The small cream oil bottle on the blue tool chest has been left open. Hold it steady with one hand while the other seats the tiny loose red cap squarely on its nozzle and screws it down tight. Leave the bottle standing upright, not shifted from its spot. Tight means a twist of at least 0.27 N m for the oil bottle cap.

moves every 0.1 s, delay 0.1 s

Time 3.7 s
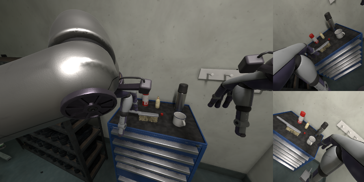C524 R567547306500600499525501597106t516488636i528615637m505616638r482616634 L494556313500600500474500403106t517512636i528385637m506384638r482384634

hold
Rm500498500
Rm500480500r501490502
Rm500458495r504459498
Rm500437476r506432479
Rm500443462r505434459
Rm500467468r503462465
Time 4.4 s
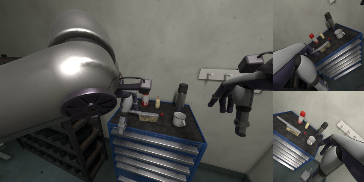C524 R567547306500600499525501597088t516488636i528615637m506570631r486572631 L494556313500600500474500403106t517512636i528385637m505384638r482384634

Rr501485476
Rr500495488
Ri500499500r500497493
R500503507501501501500t500506501i499494501m500499499
R500508518503503503500t500511501i499489501
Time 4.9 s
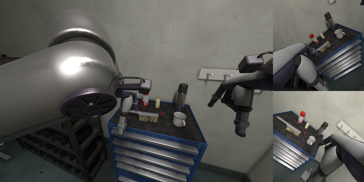C524 R567547306500600499525501597072t517488636i528614637m505537599r489531589 L494556313500600500474500403106t517512636i528385637m505384638r482384634

R500513529504505505500t500513501i499487501
R500517538505507507500t500512500i499489500
R500520543506508508500t500511500i499490500
R501521545508509509500t500502500i500501500
R501521546508509509500t500509500i499492500m500499498r500500498
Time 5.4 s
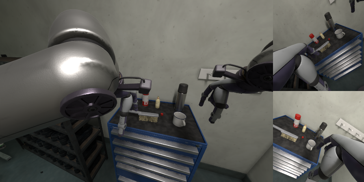C524 R566555323490599507535497594044t517506637i527597639m506536598r489531589 L494556313500600500474500403106t517512636i528385637m506384638r482384634

R500520545507508508500t500502500i500499500m500501500r500500499
R499520546508508508500t500503500i500498500m500501501
R500521546508509509500t500502500i500499500m500500501
R500521546508509509500t500514499i499485499m500498497r500499497
R500521546508509508500t499500500i500500499m500499500r500500501
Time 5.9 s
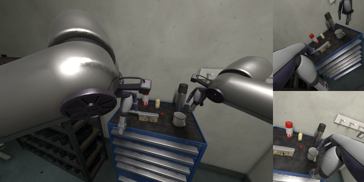C524 R566566349476595522551493586038t517511637i526594639m505537599r489531587 L494556313500600501474500403106t517512636i528385637m505384638r482384634

R500521545507509508500t500501500i500497500r500500501
R499522546507509509500t500493500i501505500m500501502
R499521546508508508500
R500520546508508508500
R500521546507509509500
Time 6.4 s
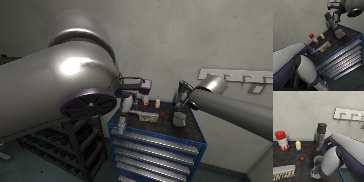C524 R566578375467586538565492575035t517512637i526590638m506536599r489530588 L494556313500600501474500403106t517512636i528385637m506384638r482384634

R499521547508509509500
R499521546508509508500
R499522547508509509500
R499521546508509509500
R499521546507508508500
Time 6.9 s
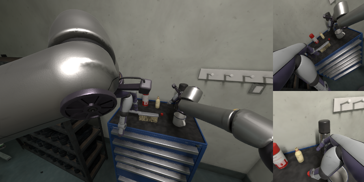C524 R565590401461574554578495563036t517511637i526591638m506536599r489530588 L494556313500600501474500403106t517512636i528385637m506384638r482384634

R498521545507508508500
R497520542507508508500
R493520538505506506500
R490520532
R490516524502501500500
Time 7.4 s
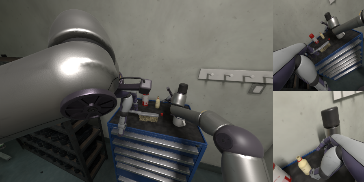C524 R563602424460563567586501551036t517511637i526591638m505536599r489530588 L494556313500600501474500403106t517512636i528385637m506384638r482384634

R491513518
R494507510
R497503505
hold
hold
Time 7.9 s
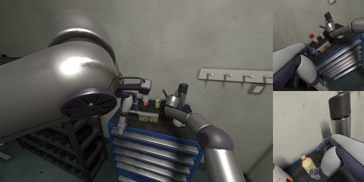C524 R560608432460562568586500551036t517511637i526591638m505536599r489530588 L494556313500600500474500403106t517512636i528385637m506384638r482384634

R500501501
R495506506
R490512512
R487515516
R489515517
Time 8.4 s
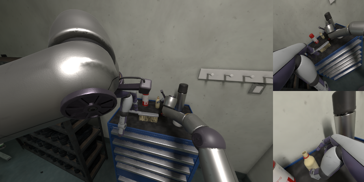C524 R557611436460562568586500551036t517511637i526591638m505536599r489530588 L494556313500600500474500403106t517512636i528385637m505384638r482384634

R491514515500501500500
R493511512
R496505507
hold
hold
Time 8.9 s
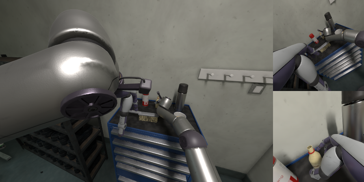C524 R553617442460562568586500550036t517511637i526591638m505536599r489530588 L494556313500600500474500403106t517512636i528385637m505384638r482384634

hold
R500500500t500507500i500495500
hold
Ri500495500
Rt500503500i500495500
Rt500503500i500495500
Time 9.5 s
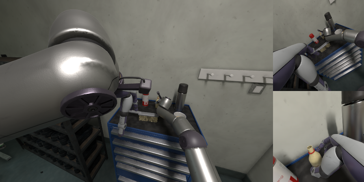C524 R553617442461562568587500550027t516517637i526586638m506536599r489530588 L494556313500600500474500403106t517512636i528385637m505384638r482384634

Rt500503500i499495500
Rt500504500i499495500
Rt500504500i499495500
Rt500504500i499495500
Rt500504500i500499500
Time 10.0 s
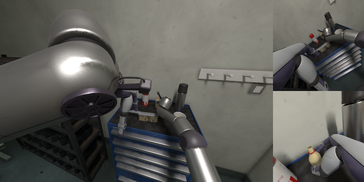C524 R553617442461562568587500550019t516522637i525578638m505536599r489530588 L494556313500600500474500403106t517512636i528385637m506384638r482384634

Rt500506499i499493498m500500498r500500499
Rt501512497i499486496m500498495r500499495
Rt501518496i498480494m500498495
Rt502518496i499482495m500498495r500499495
Rt502519496i498482495m500498495r500499495
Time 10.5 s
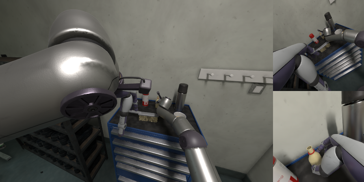C524 R553617442461562568587500550015t516524637i525575638m506534594r489529583 L494556313500600500474500403106t517512636i528385637m506384638r482384634

Rm500498495r500499495
Rm500498495r500499495
Rt503519496m500499495r500499495
Rm500499495r500499495
R499495497500499500500m500499495r500500495
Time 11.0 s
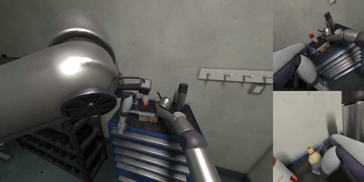C524 R553617442460562568587500550013t516524637i525575638m506532586r489528575 L494556313500600500474500403106t517512636i528385637m506384638r482384634

R498486491500497500500
R497477483498495500500m500500496r500500498
R497473475495494499500
R497473469492493498500
R497476467490493498500t505518496m500501498
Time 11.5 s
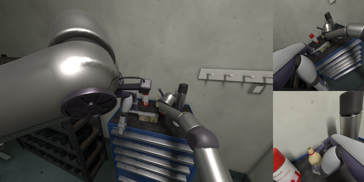C524 R552607433456565562583502556013t515524637i525575638m505531580r489528571 L494556313500600500474500403106t517512636i528385637m506384638r482384634

R495477466490492499500
R495479466490491499500
R495481465490489500500
R495483463491487501500
R494486463492485501500
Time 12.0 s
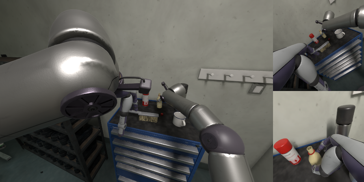C524 R549596414448575541572512569013t516524637i525575638m506532578r489528571 L494556313500600500474500403106t517512636i528385637m505384638r482384634

R493490462493483502500
R493496462495481503500
R493502462498479504500
R492510464502478506500
R492517466506479507500
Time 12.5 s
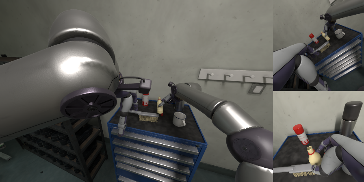C524 R544593392434574515543520588013t516524637i525575638m505532578r489528571 L494556313500600500474500403106t517512636i528385637m506384638r482384634

R492525469509480507500
R491531474512483507500
R493533480512487506500
R495532484510490504500
R497529488507492503500
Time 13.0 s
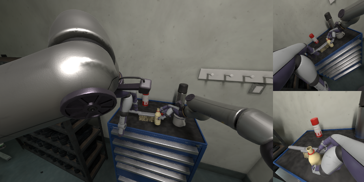C524 R538607376423563506512504599013t516524637i525575638m506532578r489528571 L494556313500600500474500403106t517512636i528385637m506384638r482384634

R498522492503495502500
R499514496501497501500
R500506498
R501502499499499500500
hold
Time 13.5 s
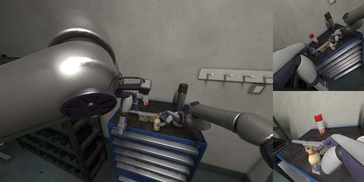C524 R537615373421561504505499600013t516524637i525575638m505532578r489528571 L494556313500600500474500403106t517512636i528385637m506384638r482384634

hold
R500501501
R500502501
R500502500
R500503499
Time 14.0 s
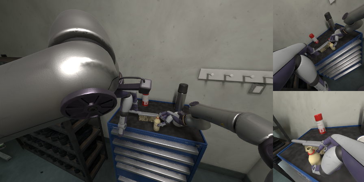C524 R537616373421561503504500600013t516524637i525575638m505532578r489528571 L494556313500600500474500403106t517512636i528385637m505384638r482384634

R500503500
R500499500
hold
hold
hold
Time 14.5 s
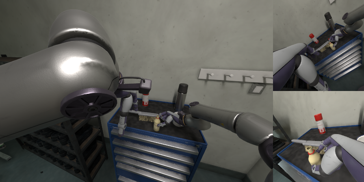C524 R537616373421561503504500600013t516524637i525575638m506532578r489528571 L494556313500600500474500403106t517512636i528385637m505384638r482384634

hold
hold
Rt503512498i499488497 L502505505494505501500t500497501i500504501m500504500r500504500
Rt501503500i500497500 L504510512487510502500t500491501i499509501m500509500r501510500
Rt500499500i500501500 L506514518482514503500t500488501i499513500m500512500r501512500
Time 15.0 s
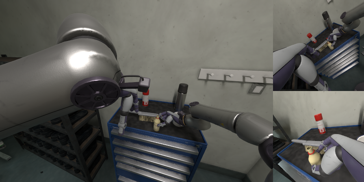C524 R537616373421561503504500600014t516523637i525576638m506532578r489528571 L494557315499600494469494405106t517510636i528388638m505387638r483387634

Rt500499500i500501500 L507516521479518502500t500488500i499511500m500512500r501512500
Rt500498500i500502500 L508519524477519498500t500490500i499510500m500512500r501512500
R502499500t500498500i500502500 L508520524476518494500t500490500i499509500m500511500r501510500
R511493500t501494500i501507500m500500505r500500505 L508521525476516490500t500492500i500505500m500502500r500505500
R520485500500500499500t500489500i501512500m500502510r500501510 L508522525477515487500t500500499i500499500m500501500
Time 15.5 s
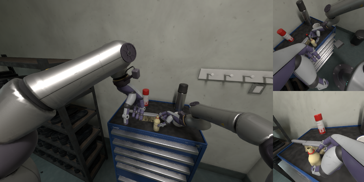C524 R538615373421561503504500600019t516520637i525579638m506532579r489528571 L498567325493589454440460431070t517492637i526406638m505406638r484405634

R525480504500500497500t500491500m500502510r500501511 L507524525479512483500t500500499i500501500m500501500r500502500
R525480508500500494500t500495500m500503510r500502510 L506525526480509480500t500488499i499508499m500506499
R517486510500500489500i500502500m500503509r500502507 L505525526482503476500t500498501i500501500m500502500r500501500
R509492512500500484500m500502508r500502505 L506526526484498474500i500499500
R503494513501500482500 L505525524487493473500t500505500i500498500
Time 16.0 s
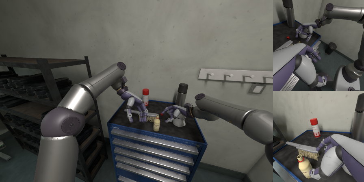C524 R550607376429571503504500600036t516511637i526591638m506536595r489530586 L502580338513564425416467458061t517486637i526409638m505408638r484407634

R503496515501500481500 L505526524489489473500
R501497516501500481500m500500501 L504525522491485475500
R501497517501501481500 L505526522493481476500
R501497517501501482500 L504525521496476480500
R501498517501500482500 L504524519497473484500
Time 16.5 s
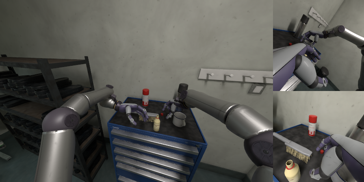C524 R553606385459591504504497600037t516510637i526591638m506536598r489531588 L507592351557534425421500439065t517489637i526408638m505407638r484407634

R500499516501500482500 L505523517498472488500
R500499516501500481500 L505523516498470491500
R501498516501500481500 L506522515497468494500
R501499516501500481500 L506521515496468497500
R501500516501500482500 L507521514495469501500
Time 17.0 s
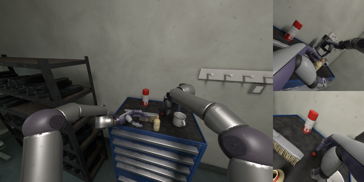C524 R555605394492600506502495600037t516510637i526591638m505536598r489531588 L511604363593516468466509406065t517489637i526408638m506407638r484407634

R500501516501500482500 L509520513494470504500
R500503516501500481500 L513517509495477505500
R499505517501500483500 L516514507496484504500
R501512522500501490500 L519509504
R503518527 L518506501499498500500
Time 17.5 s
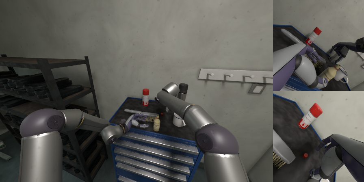C524 R556607403524597507500493600037t516510637i526591638m506536598r489531588 L518613371597521508508500400065t517489637i526408638m505407638r484407634

R502519524 L511502501
R501513516
R499507508
L500500499
R500500500
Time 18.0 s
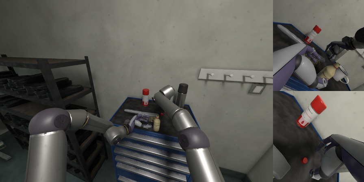C524 R557614412525597506501493600037t516510637i526591638m506536598r489531588 L522614372597521509509500400065t517489637i526408638m505407638r484407634

hold
R500501501t500502500i500498500 L502500500
R498506502t500508500i499492500 L509502500
R495513503500499500500t500511500i499489500 L517504499
R495517502t500510500i499495500 L522505499
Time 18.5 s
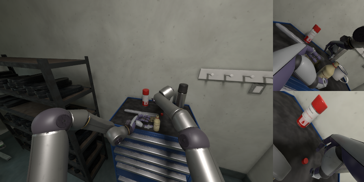C524 R556616413525597506500493600029t516515637i526586639m506536598r489531588 L524615372597521509509500400065t517489637i526408638m506407638r484407634

R497519501t500502500i499495500 L523505501500499501500
R500516501t500502500 L520504502
R500511501i500496499 L515503501500500500500
R500506500t500508499i499491498m500499497r500499498 L508502501
Rt500501500i500499500m500501500r500500501
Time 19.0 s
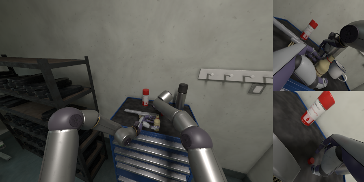C524 R555624413525597507500493600018t516522637i525577638m506536598r489531588 L535617372597521509509500400065t517489637i526408638m506407638r484407634

Rt501500500i500503501m500501501r500500501
Rt500498500
Ri500502500m500500501 Lt500496500i500503500m500503500r500503500
R500502500 Lt500494500i500505500m500505500r500505500
R500504500 Li500505500m500505500r500505500
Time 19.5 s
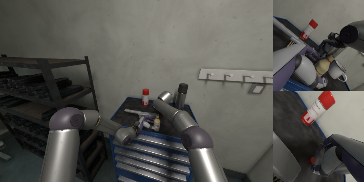C524 R555624413525597507500493600017t517524637i525578638m505537599r489530588 L535617372597521509509500400062t517488637i526410638m505409638r485409634

R500505501 Lt500495500i500505500m500505500r500505500
R500504501 Lt500496500i500505500m500505500r500505500
R500504500 Lt500496500i500505500m500505500r500505500
R500504499 Lt500497500i500505500m500505500r500505500
R500505500 Lt500497500i500505500m500505500r500505500
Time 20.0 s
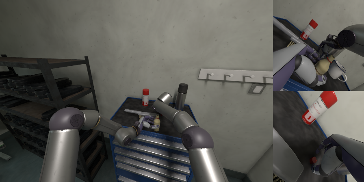C524 R555627413525597507500493600017t517524637i525578638m506537599r489530588 L535617372597521509509500400047t517480637i525418638m505417638r485417634

R500505500 Lt500496500i500505500m500505500r500505500
R500505500 Li500505500m500505500r500505500
R500504500 Lt499500500i500501500m500505500r500505500
R500504500 Lt500499500i500501500m500501500r500505500
R500505500 Lt501486498i499507499m500503499
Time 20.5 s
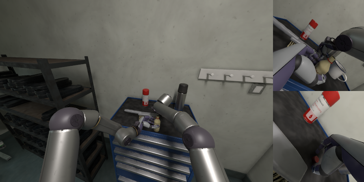C524 R555629413525597507500493600017t516524637i525578638m505537599r489530588 L535617372597521509509500400040t517479637i525423638m505424638r486425634

R500500500 Lt502474493i499514496m500506497
Lt503467490i499518494m500509496r500506498
Lt502469490
Lt502468490i498520494m500511496
Lm500510497
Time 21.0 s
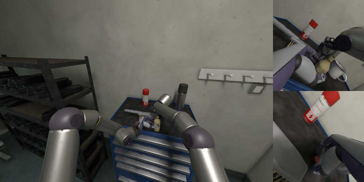C524 R555629413525597507500493600017t516524637i525578638m506537599r489530588 L535617372597521509509500400035t518476637i525424638m506424637r486427634

hold
Rt500503500i499496500
Rt500505500i499495500
R500499500499501500500i499495500
Rt500504500i499495500
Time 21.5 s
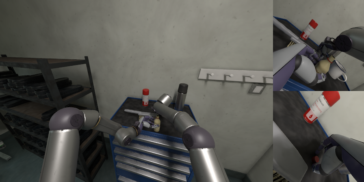C524 R555629413525597506500493600012t516527637i525574638m506537599r489530588 L535617372597521509509500400035t518476637i525424638m506425637r486427634

R500500500500500500500t500503500i499495500
Rt500503500i499495500
Rt500504500i499495500
Rt500504500i499495500
Rt500501500
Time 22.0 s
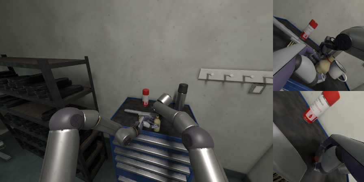C524 R556629413525597506500494600004t516532637i524567638m506537599r489530588 L535617372597521509509500400035t518476637i525424638m506425637r486427634

Rt501503499i500495498m500499499r500500499
Rt501509497i499491496m500498495r500499496
Rt501513496i499488495m500498495r500498495
Rm500498495r500499495
Rt502512497m500498495r500499495
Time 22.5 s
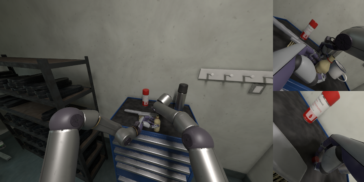C524 R556629413525597506500494600000t515533636i524565638m506535594r489529584 L535617372597521509509500400035t518476637i525424638m506425637r486427634

Ri499488496m500498495r500499495
Rt503511497m500498495r500499495 Lt501467489r500504499
Rm500499495r500499495
R499496500t504512497m500499495r500499495
R499485498m500499495r500500495
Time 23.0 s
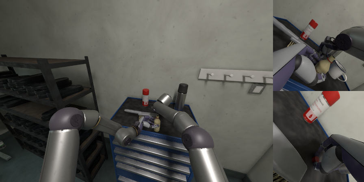C524 R556629413525597506500494600000t515533636i524565638m505532586r489528576 L535617372597521509509500400035t517476637i525424638m505425638r486427634

R497475495500497500500m500499495r500500496 L500501500
R494473488500488500500
R492475481500479500500m500500497r500500498
R490476476500473500500 L500502500
R487476473500470500500
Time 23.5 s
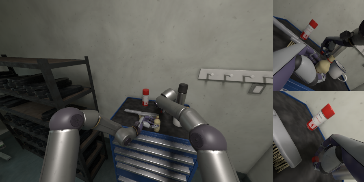C524 R552616407523597511478494597000t516533636i524565638m505531580r489528571 L535617372597521509509500400035t518476637i525424638m505425638r486427634

R487475470499469500500
R487476470499469500500
R486476471499469501500
R486476472499469501500
R486475472499469500500
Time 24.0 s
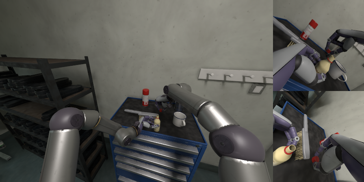C524 R544602392513596523428494569000t516533636i524565638m505531580r489528570 L535617372597521509509500400035t518476637i525424638m506425638r486427634

R486476472499469500500 Lt500468490
R487477473499468501500 L500502500
R489482476499471501500
R491488479499476500500
R493496484498483500500
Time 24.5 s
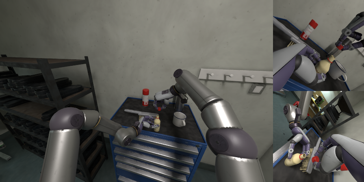C524 R537590378499596527402493520000t516533636i524565638m505531580r489528570 L535617372597521509510500400035t518476637i525424638m506425638r486427634

R496508491498491500500
R499514497
R500509499
hold
hold
